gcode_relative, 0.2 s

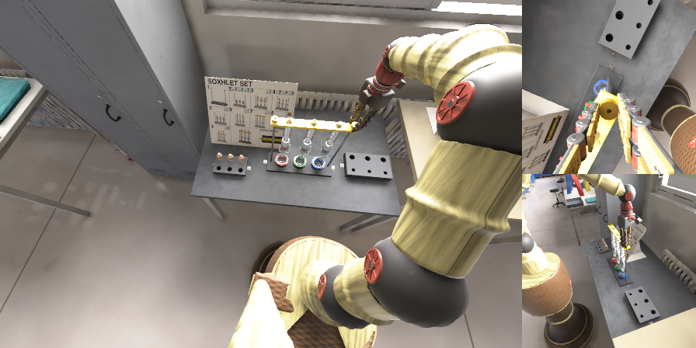R 626 1 1107, 0 0 -100, -78 -63 0, 25. Base. Camera 36 208 1737, 40 12 -91, 29 -96 0

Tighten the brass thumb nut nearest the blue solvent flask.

G91 G1 X0.0 Y0.0 Z0.0 A-0.1 B0.4 C-25.0 S13.5
